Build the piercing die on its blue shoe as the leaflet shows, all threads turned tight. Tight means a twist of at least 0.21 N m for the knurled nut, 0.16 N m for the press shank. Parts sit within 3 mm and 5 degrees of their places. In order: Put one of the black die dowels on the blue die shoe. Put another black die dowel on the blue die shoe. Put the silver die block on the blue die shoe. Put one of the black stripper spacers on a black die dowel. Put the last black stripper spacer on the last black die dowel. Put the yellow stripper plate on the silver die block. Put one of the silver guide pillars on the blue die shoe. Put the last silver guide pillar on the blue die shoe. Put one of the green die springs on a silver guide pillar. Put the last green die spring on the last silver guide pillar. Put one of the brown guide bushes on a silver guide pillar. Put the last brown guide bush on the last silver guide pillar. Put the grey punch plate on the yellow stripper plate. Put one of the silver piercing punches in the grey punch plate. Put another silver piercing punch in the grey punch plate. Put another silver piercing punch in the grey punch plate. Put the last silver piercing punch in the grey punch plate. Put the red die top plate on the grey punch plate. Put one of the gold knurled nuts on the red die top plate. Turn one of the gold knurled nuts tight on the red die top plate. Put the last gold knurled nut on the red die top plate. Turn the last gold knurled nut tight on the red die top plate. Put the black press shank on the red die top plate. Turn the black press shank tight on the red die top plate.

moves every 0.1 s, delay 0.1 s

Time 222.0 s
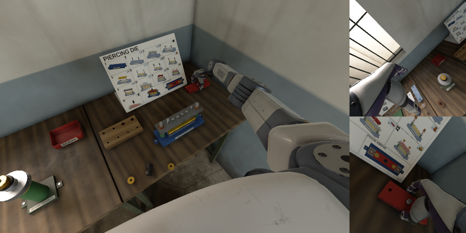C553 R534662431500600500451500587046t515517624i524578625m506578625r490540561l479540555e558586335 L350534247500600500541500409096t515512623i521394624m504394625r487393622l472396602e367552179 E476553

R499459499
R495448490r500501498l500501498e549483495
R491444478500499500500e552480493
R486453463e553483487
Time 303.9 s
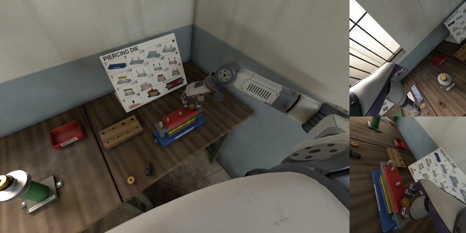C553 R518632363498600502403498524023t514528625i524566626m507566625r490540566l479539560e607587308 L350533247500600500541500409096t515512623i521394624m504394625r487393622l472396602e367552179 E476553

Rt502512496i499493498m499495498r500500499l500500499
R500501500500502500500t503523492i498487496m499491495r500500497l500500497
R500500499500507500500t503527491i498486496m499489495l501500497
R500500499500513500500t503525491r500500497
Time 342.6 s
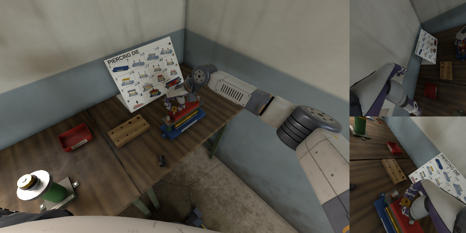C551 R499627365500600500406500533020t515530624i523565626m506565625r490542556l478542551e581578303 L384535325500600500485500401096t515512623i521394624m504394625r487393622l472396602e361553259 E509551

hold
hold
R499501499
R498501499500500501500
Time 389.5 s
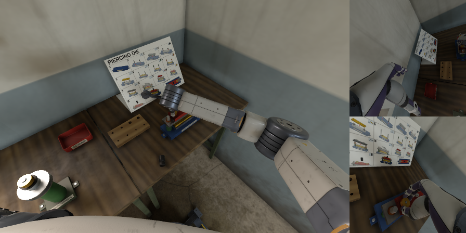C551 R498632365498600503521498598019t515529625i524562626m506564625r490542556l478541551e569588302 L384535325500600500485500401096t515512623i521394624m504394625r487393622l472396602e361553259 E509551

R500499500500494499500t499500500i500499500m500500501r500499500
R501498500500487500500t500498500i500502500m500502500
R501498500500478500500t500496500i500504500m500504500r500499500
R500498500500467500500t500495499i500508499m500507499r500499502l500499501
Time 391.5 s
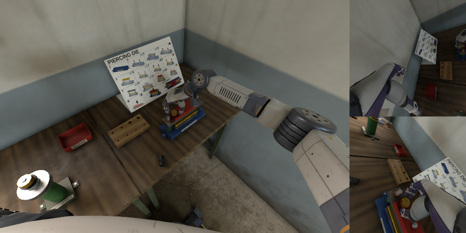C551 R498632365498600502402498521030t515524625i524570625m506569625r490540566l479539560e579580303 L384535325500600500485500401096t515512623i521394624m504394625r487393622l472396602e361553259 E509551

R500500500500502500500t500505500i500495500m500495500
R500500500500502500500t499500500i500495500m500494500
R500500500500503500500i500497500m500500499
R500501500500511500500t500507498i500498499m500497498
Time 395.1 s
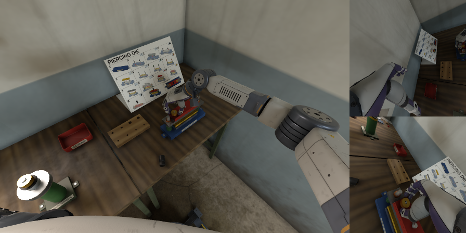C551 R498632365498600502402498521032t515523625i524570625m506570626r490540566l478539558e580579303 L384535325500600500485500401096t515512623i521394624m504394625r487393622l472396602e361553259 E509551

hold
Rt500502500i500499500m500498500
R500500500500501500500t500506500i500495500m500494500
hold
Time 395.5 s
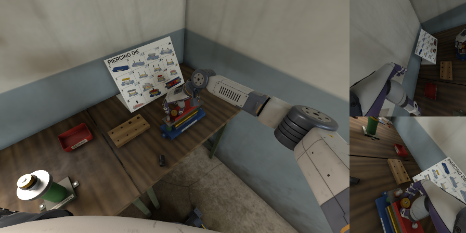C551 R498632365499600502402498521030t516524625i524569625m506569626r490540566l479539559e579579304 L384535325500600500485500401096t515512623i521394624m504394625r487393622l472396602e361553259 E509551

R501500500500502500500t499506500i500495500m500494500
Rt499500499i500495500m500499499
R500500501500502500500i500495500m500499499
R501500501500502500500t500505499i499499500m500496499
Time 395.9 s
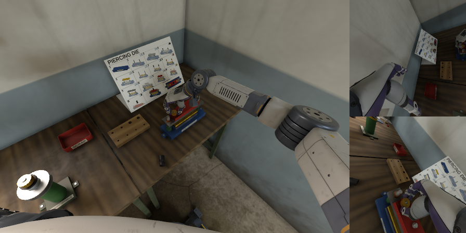C551 R498632365499600502403498523022t515527625i524563626m506565626r490540566l479539559e580578304 L384534325500600500485500401096t515512623i521394624m504394625r487393622l472396602e361553259 E509551

R501500500500508500500t501512498i499498499m500494499r500500498l500500499
R501500500500516500500r500500497l500500497
R500501500500527501500t501511497i499496498m500494497e513500495
R500501500500536501500t501511497i499495498m499493497r500500497l501500497e511508493
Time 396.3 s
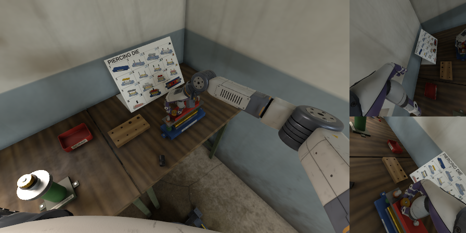C551 R498632365499600502407498536020t515529625i524564626m507565626r490540564l479539557e581578303 L384534325500600500485500401096t515512623i521394624m504394625r487393622l472396602e361553259 E509551

R500500500500543501500r500500497
R500500501499546501500t501512497i499494498m500492497r500500497l501501498
R500500501499548501500t501513496m500491497r500500497l500500498
R500500501499551501500t501515496i499493498l500500498
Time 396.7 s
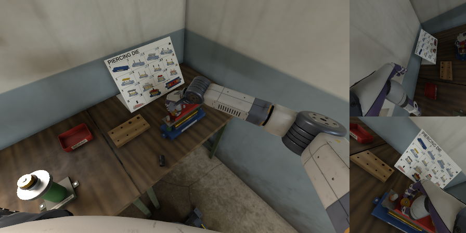C551 R498633365499600502440498580020t515530624i524563625m506565626r490540560l479540554e584581301 L384535325500600500485500401096t515512623i521394624m504394625r487393622l472396602e361553259 E509551

R500500501500555501500r500501497l500500498
R500500501500551501500l500501498
R501500501500542501500
R501500500500528500500r499501499l500501499
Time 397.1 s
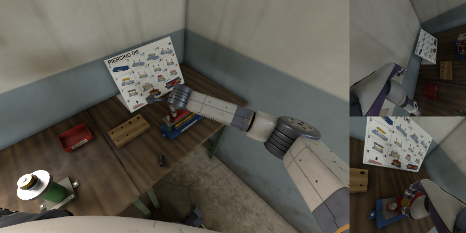C551 R498633365498600502503498600019t515530624i524563625m506565626r491541557l479540552e575587302 L384535325500600500485500401096t515512623i521394624m504394625r487393622l472396602e361553259 E509551

hold
hold
R501500500500500500500r500501499l500501500
hold
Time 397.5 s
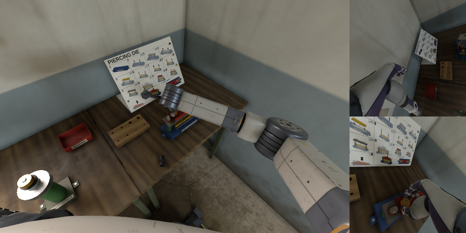C551 R498633365499600502521498598019t515530624i524563625m506564626r490542557l478541551e569588302 L384535325500600500485500401096t515512623i521394624m504394625r487393622l472396602e361553259 E509551

R501500500500499500500t500511497i499495499m500494498
R501499500500496500500t500503500i500499500m500498500l500499500
R501499500500490500500t500499500i500501500m500501500r500499500
R501498500500481500500t500497500i500503500m500503500
R501498500500472499500t499495500i500505500m500506500r500499501e523492498
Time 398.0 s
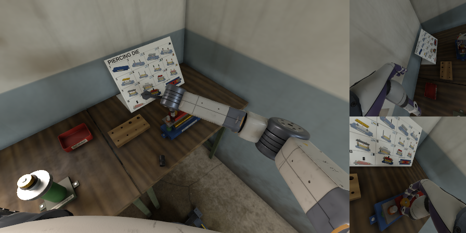C551 R498632365498600502516498599022t516528625i525564625m506565626r490542556l478541551e570588302 L384535325500600500485500401096t515512623i521394624m504394625r487393622l472396602e361553259 E509551

R500498500500460499500t499495500i500506500m500505500r500499504l501498502
R499499500501452499500t499497499i499503500m500502499r500499503l501499505
R499500500501448500500t500499499r500499506
R500500500501449500500r500500505l500500503e519482501
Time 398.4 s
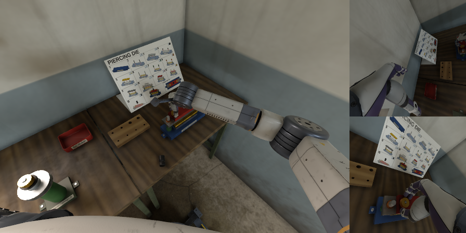C551 R498632365500600502469498595032t515523625i524570625m506570626r490540559l479539554e580585301 L384535325500600500485500401096t515512623i521394624m504394625r487393622l472396602e361553259 E509551

R500500500500452500500t500501500r500500504l500500502
R500499501501455500500r500500502l500500502
R499500501500458500500r500500502
R499501501500462500500l500500502
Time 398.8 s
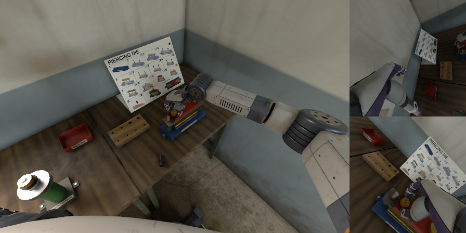C551 R498632365500600502418499557031t515524624i523570625m506570625r490540564l478540557e584579302 L384535325500600500485500401096t515512623i521394624m504394625r487393622l472396602e361553259 E509551

R499502500500471501500e485501505
R500502499501484501500
R500500500
hold
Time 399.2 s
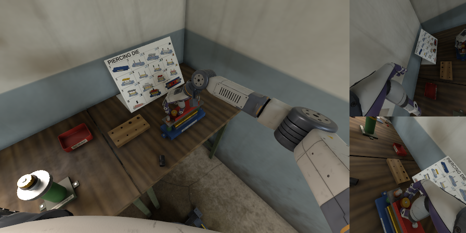C551 R498633365498600502402498522031t515524624i523570625m506570625r490540566l478540559e579579303 L384535325500600500485500401096t515512623i521394624m504394625r487393622l472396602e361553259 E509551

hold
R500500500499501500500t500504500i500496500m500496500
Ri500495500
R500500500500502500500t500504500i500495500m500495500
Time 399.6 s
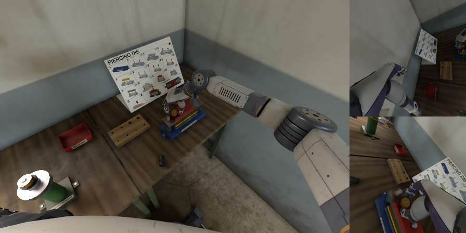C551 R498633365498600502402498521029t515525624i523569625m506569625r490540566l478540559e579579303 L384535325500600500485500401096t515512623i521394624m504394625r487393622l472396602e361553259 E509551

Rt500504500i500495500m500495500
R500500500500502500500t500499500i500499500m500495500
R500500500500504500500t500502499i500498499m500499499
R501500500500511500500t501508498i499496499m500497498r500500498l501500499
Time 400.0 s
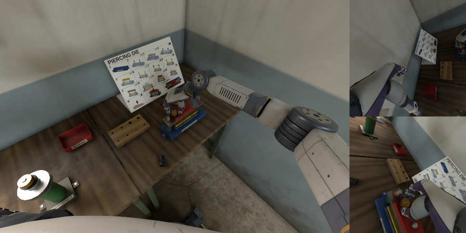C551 R498633365498600502403498523022t515527624i524564626m506565626r490540566l478540559e580579303 L384535325500600500485500401096t515512623i521394624m504394625r487393622l472396602e361553259 E509551

R501500500500520500500t501511498i499496499r500500497l501500497
R501500499499531500500m500496499r500500497e512508493
R500500500499539501500i499495498m500495498r500500497l501500498e508514492
R500500500499545501500i499494498r500500497l501500498
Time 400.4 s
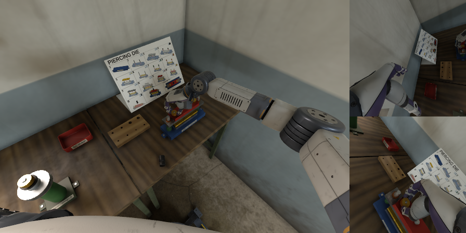C551 R498633365499600502411498546021t515529624i524564626m507565625r490540563l479540557e583579302 L384535325500600500485500401096t515512623i521394624m504394625r487393622l472396602e361553259 E509551

R500500500500548501500t502510497i499493498m499493497r500500497l500500498
R500500500500550501500t502511497r500500497l500500498
R500500500500553501500t502512496i499492498r500501497l500500498 L500500500
R500500501499554501500l500501498
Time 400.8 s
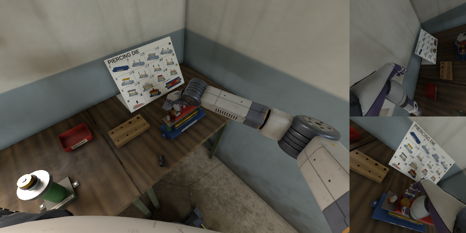C551 R498633365499600502454498589020t515530624i524564625m506565625r490540560l479540554e582585300 L384535325500600500485500401096t515512623i521394624m504394625r487393622l472396602e361553259 E509551

R500500500500548501500t501512497l500501498
R500499500500536500500r499501499
R500499500500521500500
hold
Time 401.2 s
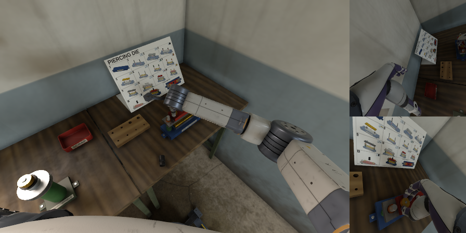C551 R498633365498600502514498599019t515529624i524564625m506564624r490541557l479541552e571590301 L384535325500600500485500401096t515512623i521394624m504394625r487393622l472396602e361553259 E509551

Rr500501499l500501499
hold
Rm500495499
R500499500500497499500t501506498i499497499m500498499
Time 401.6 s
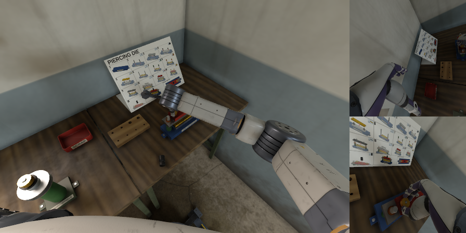C551 R498633365498600502521498598019t515529624i524564625m506564624r490542556l478542551e568590301 L384535325500600500485500401096t515512623i521394624m504394625r487393622l472396602e361553259 E509551

R501499500500494499500t500499500i500501500m500500499r500499501l500499501
R501498500500486500500t500498500i500502500m500502500e513494500
R501498500500477500500t500496500i500504500m500504500
R500498500500466500500m500504500
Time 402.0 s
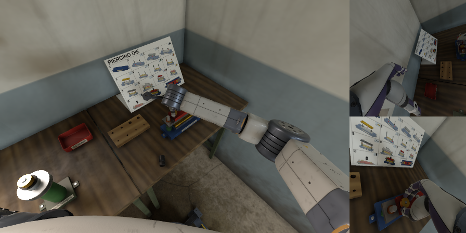C551 R498632365499600502509498600024t515527624i524566625m505565624r490541557l478541552e570590301 L384535325500600500485500401096t515512623i521394624m504394625r487393622l472396602e361553259 E509551

R500500500500456499500t500498500i500503500m500502500
R500500500501450499500i500502500m500501500r500500502l501500502e530485498
R500500500501448500500t500499500m501501501r500500504l500500503
R500500500500451500500l500499503
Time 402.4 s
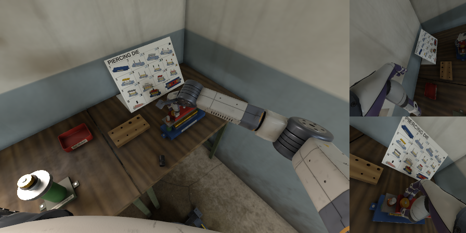C551 R498632365500600502453498588030t515524624i524569625m506568624r490541558l478541553e580586300 L383535325500600500485500401096t515512623i521394624m504394625r487393622l472396602e361553259 E509551

R501500500500454500500r500501504l501498503e506485504
R500501500501456500500m500501500r500501503l501498503e497486507
R500501501500460500500r500500502l501499503
R499501501500466500500r500500502
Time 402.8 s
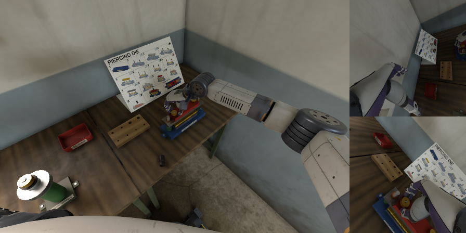C551 R498632365500600502411498545031t515524624i524570625m506570625r490542563l479539557e584579302 L384535325500600500485500401096t515512623i521394624m504394625r487393622l472396602e361553259 E509551

R499501500500478501500
Rr500499501l500501501
R500500499500497500500r500499501
hold
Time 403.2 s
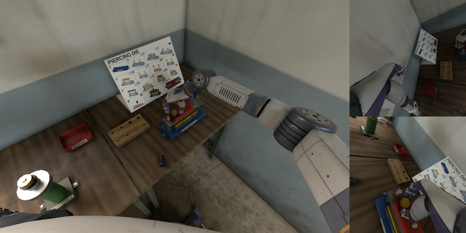C551 R498633365498600502402498522031t515524624i524570625m506570625r490541565l479539559e579580303 L384535325500600500485500401096t515512623i521394624m504394625r487393622l472396602e361553259 E509551

R500500500
Rr500500501
R500500500500501500500t500504500i500495500m500495500
R500500500
R500500500500502500500t500504500i500495500m500495500
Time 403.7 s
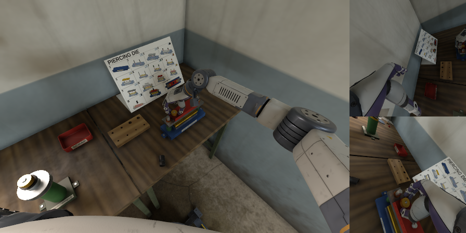C551 R498633365499600502402498521029t515525624i524569625m506569625r490540566l479539559e579580303 L384535325500600500485500401096t515512623i521394624m504394625r487393622l472396602e361553259 E509551

R500500500500502500500t500504500i500495500m500495500
R501501500500502500500t500499500i499499500m500499500
R501501500500502500500t501505499i499498499m500498499r500500499
R501501500500506500500t501510497i499496498m500496497r500500497l500500498
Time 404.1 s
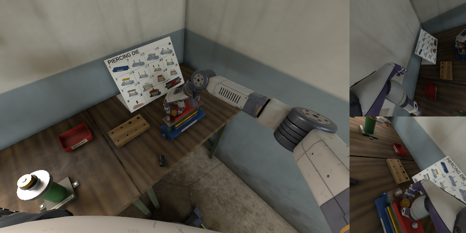C551 R498632365499600502403498523022t515527624i524564626m506565626r490540566l479539559e579580303 L384535325500600500485500401096t515512623i521394624m504394625r487393622l472396602e361553259 E509551

R501500500500514500500t502514496i499493498m500493497e509495499
R501500500500525501500r500500497l501500497e512499497
R500500500499535501500t502512497i499493498r500500497e511510492
R500500500499541501500r500500497l501501498
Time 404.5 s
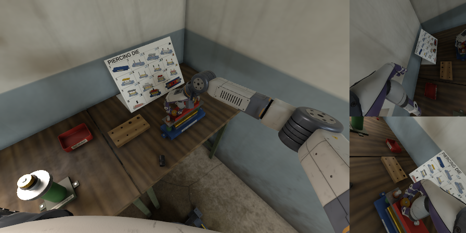C551 R498633365499600502408498540020t515529624i524564625m506565625r490540563l479539557e582579302 L384535325500600500485500401096t515512623i521394624m504394625r487393622l472396602e361553259 E509551

R500500500499546501500r500500497l500500498
R500500500500548501500r500500497l500500498
R500500500500551501500
R500500501499555501500r500501497l500501498
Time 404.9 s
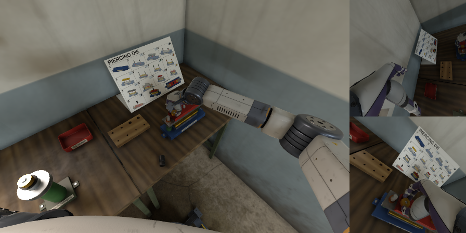C551 R498633365499600502445498583020t515530624i525564625m506565625r490540559l479540554e583584300 L384535325500600500485500401096t515512623i521394624m504394625r487393622l472396602e361553259 E509551

R500500501499552501500
R500500501500544500500
R500499500500530500500r499501499l500501499
R500499500500515500500
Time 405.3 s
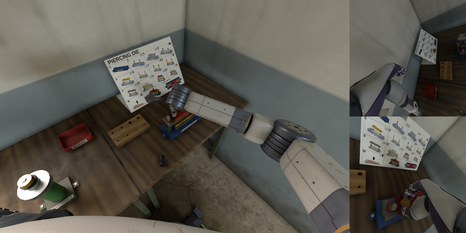C551 R498633365498600502508498600020t515529624i524564625m506564625r491541557l479541552e572589301 L384535325500600500485500401096t515512623i521394624m504394625r487393622l472396602e361553259 E509551

hold
Rr500502499
hold
Rt501509498i499495499m500496499r500501500
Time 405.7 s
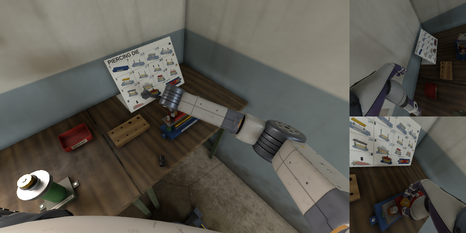C551 R498633365498600502521498598020t515529624i524564625m506564625r490543556l478542551e568590301 L384535325500600500485500401096t515512623i521394624m504394625r487393622l472396602e361553259 E509551

R501499500500496500500t500503500i500498500m500498500r500499500
R501499500500491500500t500499500i500501500m500501500
R501498500500482499500t500497500i500503500m500503500r500499500
R500498500500473499500t500496500i500504500m500504500e522492499
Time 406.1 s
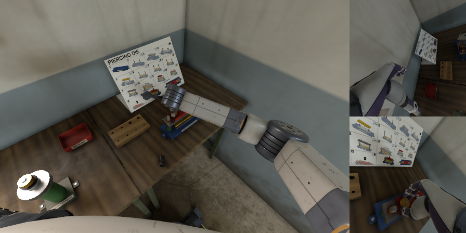C551 R498633365498600502514498599023t515527624i525565625m506565625r490542556l478542551e570590301 L384535325500600500485500401096t515512623i521394624m504394625r487393622l472396602e361553259 E509551

R500499500500462499500m500503500
R500500500500453500500t500499500i500503500m500502500r500499502l500499501
R500500500501449500500i499502500l500499504
R500499500501449500500t500499500m500501500r500499506l500499503
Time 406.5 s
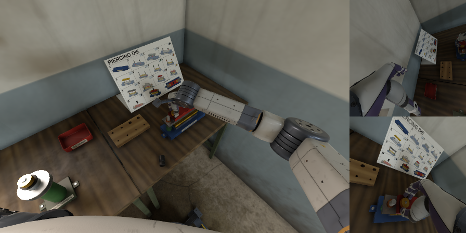C551 R498632365499600501462498593029t515524624i525569625m506569625r490541557l478541552e579587301 L384535325500600500485500401096t515512623i521394624m504394625r487393622l472396602e361553259 E509551

R500500500501452500500m500501500r500499504l501499506e512480504
R500500501500454500500l501499504
R500501501500457500500r500500502l501499503e494486507
R499502500500462500500r500500502
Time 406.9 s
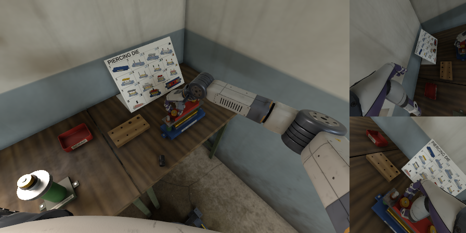C551 R498632365500600502415499552031t515524624i524570626m507570625r490540562l479539558e584580302 L384535325500600500485500401096t515512623i521394624m504394625r487393622l472396602e361553259 E509551

R500501500501471500500r500500502l500500501
R500502499500483501500r500500502l500500501
Rr500500502
R500500500500499500500
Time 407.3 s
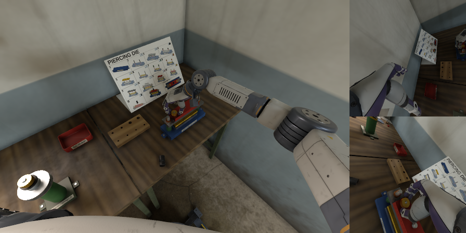C551 R498633365498600502402498521031t515524624i524570626m507570625r490540565l479539559e579580303 L384535325500600500485500401096t515512623i521394624m504394625r487393622l472396602e361553259 E509551

hold
Rt500503500i500496500m500496500
R500500500500501500500t500505500i500495500m500495500
Ri500494500m500495500
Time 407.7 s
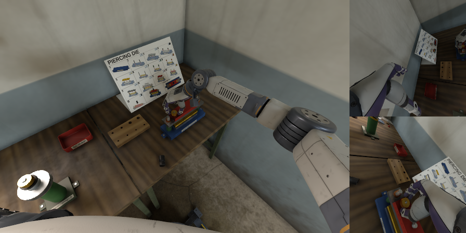C551 R498633365498600502402498521028t515525624i524568626m507568625r490540565l479539560e579580303 L384535325500600500485500401096t515512623i521394624m504394625r487393622l472396602e361553259 E509551

R501500500500502500500t500504500i500494500m500495500
Rt500499500i500499500m500497500
R501501500500502500500t500505499i499497499m500498499
R501501500500503500500t501511497i499495498m500496498r500501498l500500498
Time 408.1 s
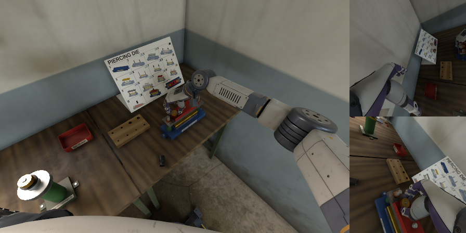C551 R498633365498600502403498523023t515527625i524565626m507564626r490540565l479539560e580580303 L384535325500600500485500401096t515512623i521394624m504394625r487393622l472396602e361553259 E509551

R501501500500509500500t501515496i499492498m499494497r500500497l501500497
R501500500500518500500
R500500500499529500500i498491497m500493497r500500497l501501497e512502495
R500500500499538501500t503513497r500500497e509511493
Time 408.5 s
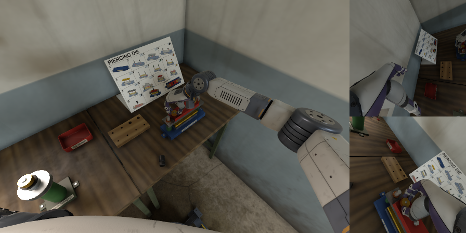C551 R498633365499600502408498538019t514530624i525564626m506564625r490540563l479539557e582580303 L384535325500600500485500401096t515512623i521394624m504394625r487393622l472396602e361553259 E509551

R500500500499544501500l500500498
R500500500500547501500r500500497l500500498
R500500500500550501500
R500500500500553501500r499501497l500501498
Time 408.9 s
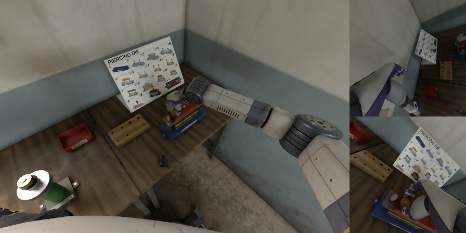C551 R498633365499600502443498582019t515529624i524564625m507564625r491540559l479540554e584583300 L384535325500600500485500401096t515512623i521394624m504394625r487393622l472396602e361553259 E509551

R500500500499555501500
R500500500500549501500
R500500500500539500500m499494498r500501499l500501499
R500500500500524500500
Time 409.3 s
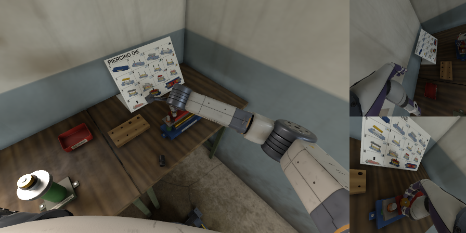C551 R498633365498600502507498600019t515529624i524564625m507563625r490541557l478541552e574589301 L384535325500600500485500401096t515512623i521394624m504394625r487393622l472396602e361553259 E509551

hold
Rt502511497i499492498m500496499r500502499
hold
hold
R500499500500496500500t501507498i499496499m500498499
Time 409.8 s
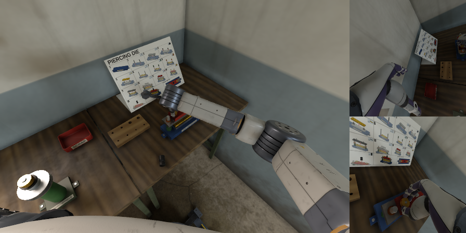C551 R498633365498600502521498598020t515529624i524564626m506563625r490543556l478542551e568590301 L384535325500600500485500401096t515512623i521394624m504394625r487393622l472396602e361553259 E509551

R500499500500491500500t500501500i499500500m500499500r500499500
R500498500500482499500t500498500i500502500m500502500e516493500
R500498500500473499500t500496500i500504500m500504500
R500498500500461499500t500495500i500505500m500506500r500499502l500499501
